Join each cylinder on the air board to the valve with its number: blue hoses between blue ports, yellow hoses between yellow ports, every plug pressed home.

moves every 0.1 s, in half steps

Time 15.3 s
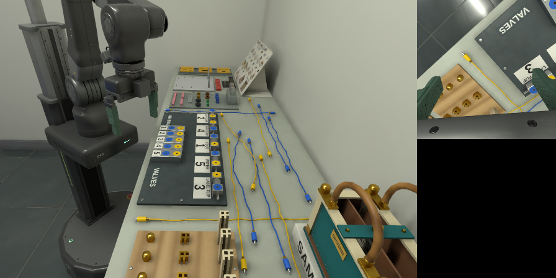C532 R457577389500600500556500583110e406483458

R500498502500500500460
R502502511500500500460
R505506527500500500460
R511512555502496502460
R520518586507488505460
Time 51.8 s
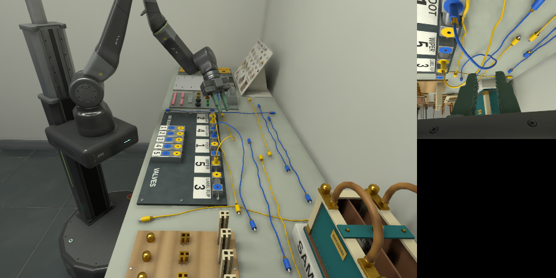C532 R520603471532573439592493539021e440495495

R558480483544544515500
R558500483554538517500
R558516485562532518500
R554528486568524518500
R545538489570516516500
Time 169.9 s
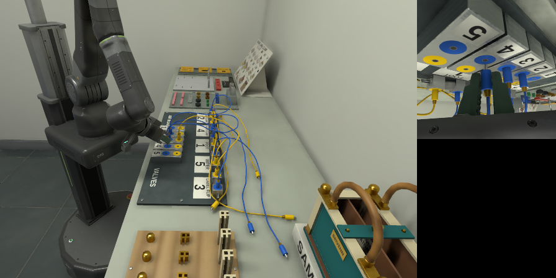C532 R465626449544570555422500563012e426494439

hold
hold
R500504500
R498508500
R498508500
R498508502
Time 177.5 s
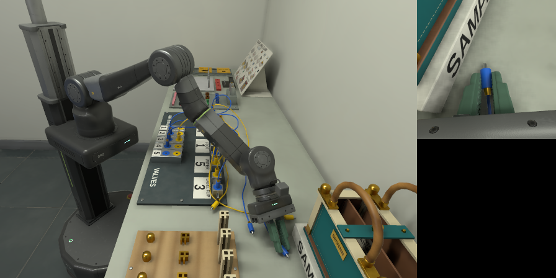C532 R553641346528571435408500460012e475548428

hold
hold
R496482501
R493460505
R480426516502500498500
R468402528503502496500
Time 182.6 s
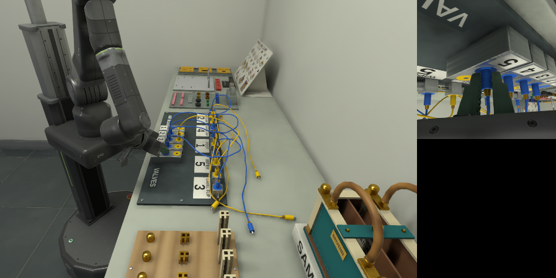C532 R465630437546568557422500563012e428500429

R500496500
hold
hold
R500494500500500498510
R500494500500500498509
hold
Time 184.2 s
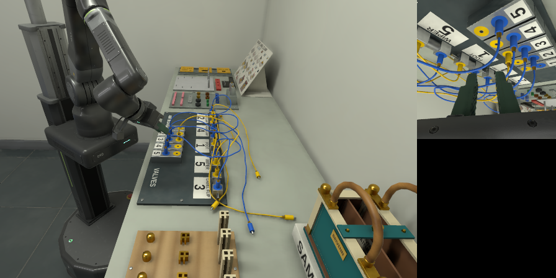C532 R467603432544576547416515553021e411486450

R585430503455458509500
R606456499453458519500
R618476499453464523500
R620488502451472523500
R622496500447480518500
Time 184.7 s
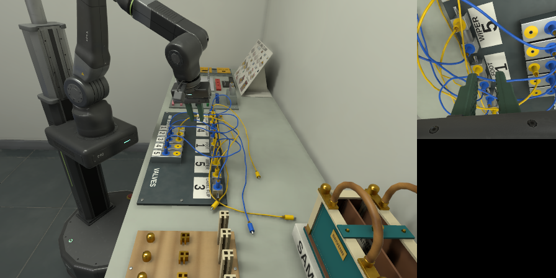C532 R497594432514597518402512515021e420486462

R624498500446486514500
R624500500445490509500
R624506500442492503500
R624514500441494498500
R616532501443496499500
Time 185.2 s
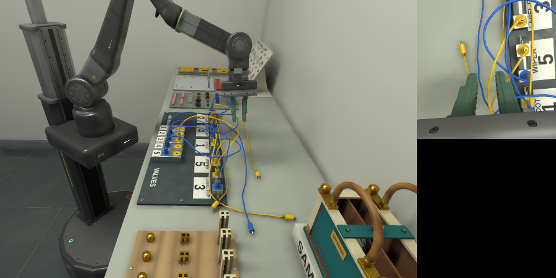C532 R532595432509594467400510501021e444497471

R604558498445498499500
R578586495449496502500
R546608495454494507500
R520614490464494509500
R507608483476496507500
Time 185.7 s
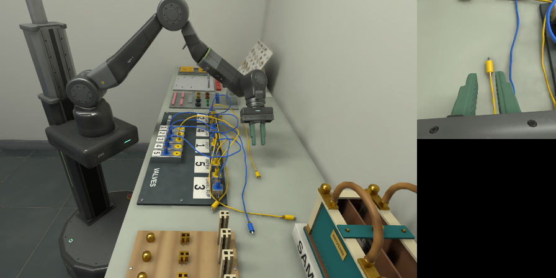C532 R548620432507573432400503494021e470520479

R500584480487498505500
R498554479495500505500
R497526485
R497510493
hold
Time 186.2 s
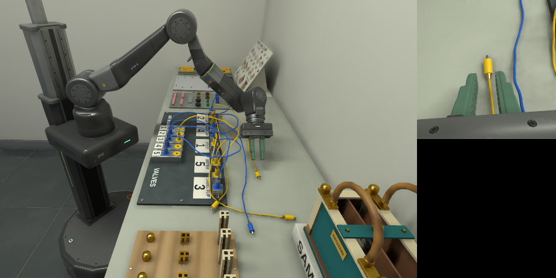C532 R549630428505571429400500494021e477529478

R496498499
hold
R496506491
R496518477
R498526467
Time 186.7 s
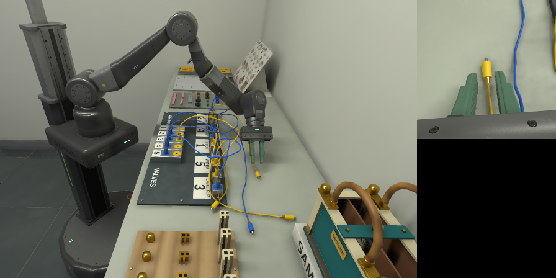C532 R548633425505571430400500494021e478531477

R499528463
R498528471
R495526483
R497518493
R498512498
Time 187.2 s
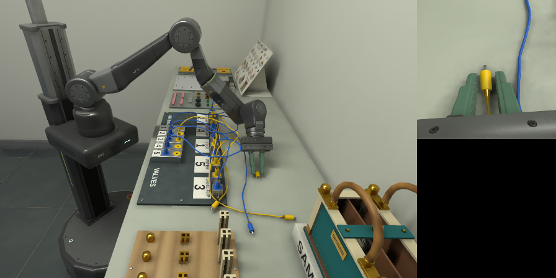C532 R549640420505571430400500494021e481535473

R498506500
hold
hold
R498498500500500500479
hold
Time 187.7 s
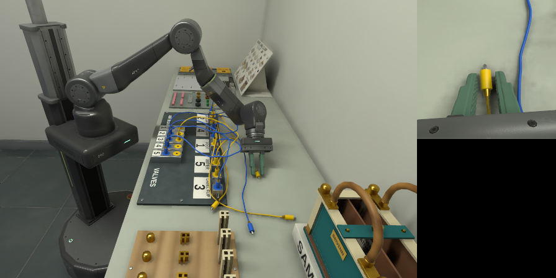C532 R549641420505571429400500494020e481536473

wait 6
R496498499
hold
hold
hold
R496480499
R496456499
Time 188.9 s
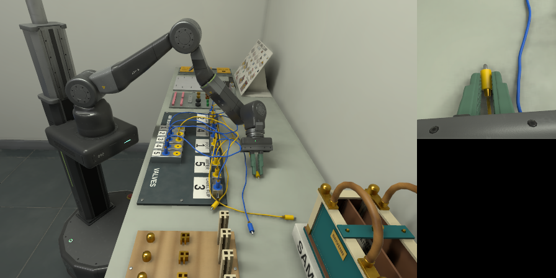C532 R548639420505571429400500494012e481535473

R494422501500504492500
R491394504500510480500
R486376507504524460500
R484372509505540444500
R477380514510552431500
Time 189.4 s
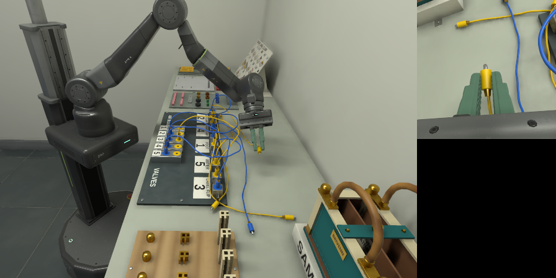C532 R546611421512570429405528511012e467516474

R465394524513558423500
R446410536517560424500
R431430549518560428500
R420452562522558433500
R413472568523554437500
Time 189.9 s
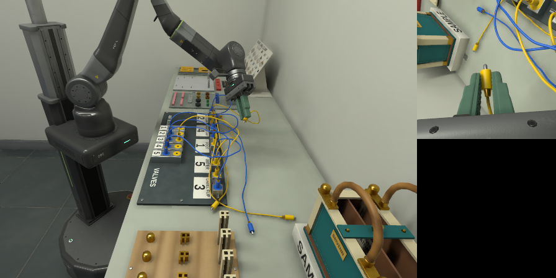C532 R531590433522569431462571559012e445497479

R409488569524552442500
R409498569524552444500
R408504571525552444500
R408504573527550444500
R410502572529548445500
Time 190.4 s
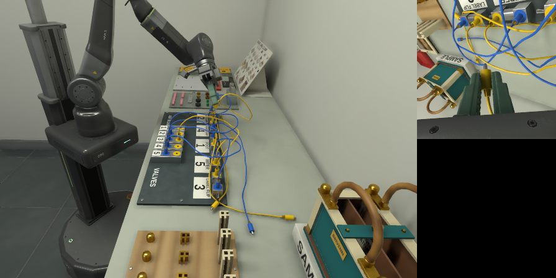C532 R507589453528570435533557575012e424486485

R410504572531546445500
R412508572533544445500
R413512570533542447500
R415526569534542454500
R420544566533540460500
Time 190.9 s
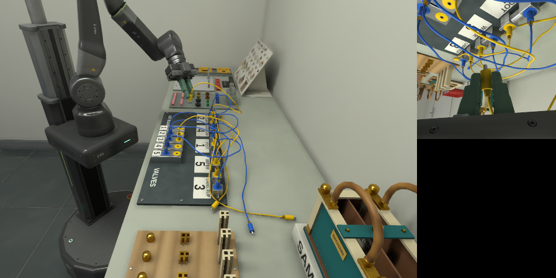C532 R483592472539572442579507561012e405481486

R434572554522536472500
R449600541511534488500
R471616523497528504500
R487616502489520514500
R500592478491510513500
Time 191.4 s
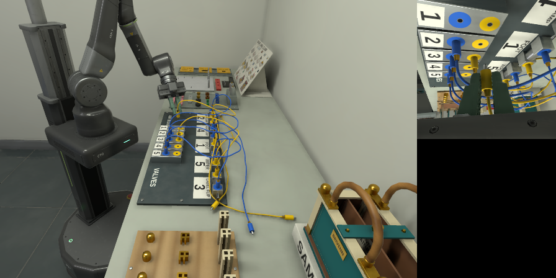C532 R472617481528571436593497537012e425491506

R508560461
R510530461
R508510471
hold
R501498496
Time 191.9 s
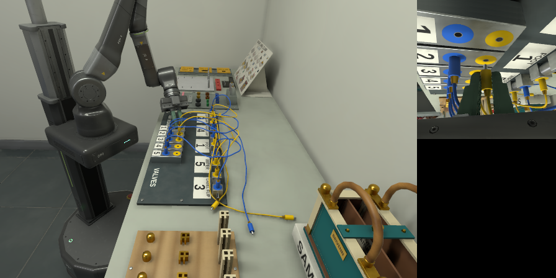C532 R474626473526571435593499536012e437497506

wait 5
R500500498
hold
hold
R498498498
hold
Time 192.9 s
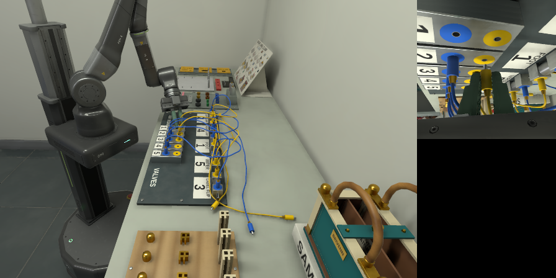C532 R474626473526571435593499536012e437497505

R498500498498500500500
R496506497
R496508497
R498510498
R498512498
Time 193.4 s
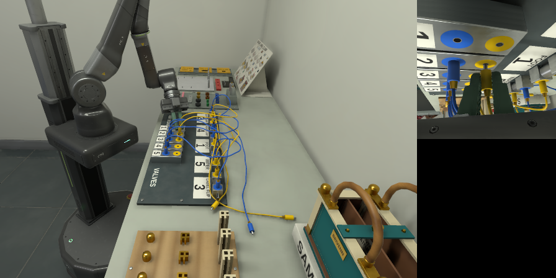C532 R474628473526570434593499536012e439498506

R498514498
R499520496
R499526496
R499528494
R499530494
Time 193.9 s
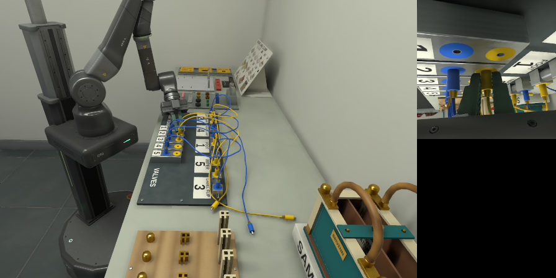C532 R474630473527568432593499537012e443501508

R499524494
hold
hold
R499514496504502501500
R498504498500500500500
R498498498500500500500
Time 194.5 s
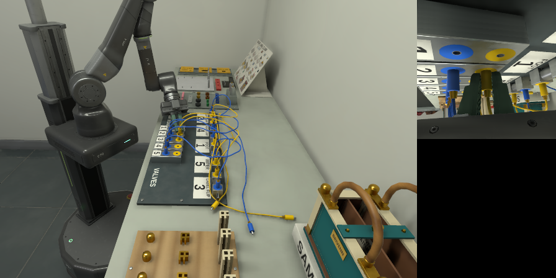C532 R474630473528567432593499536012e443502509

R498496498
R498494498
hold
hold
R498494498498500500510
R498494498498500500509
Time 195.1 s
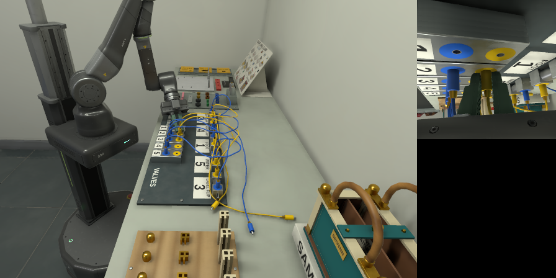C532 R474630473527569432593499537012e442501508

hold
hold
hold
hold
R498498502
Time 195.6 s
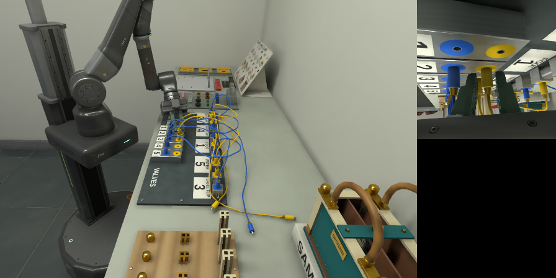C532 R474629473527568432593499536021e442501509

R494486511
R487468526500500500505
R478442547
R476418558500500498500
R483402546505504493500
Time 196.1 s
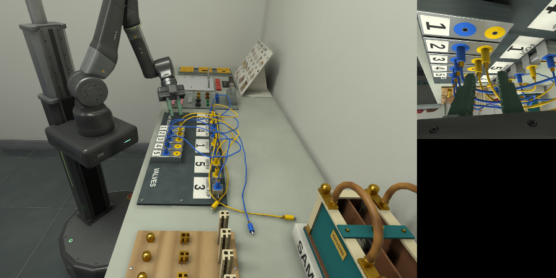C532 R470614484528568432593497536026e425492509

R498398518510506490500
R524408470512510492500
R547422430508510500500
R560440406499500514500
R562454396492488529500
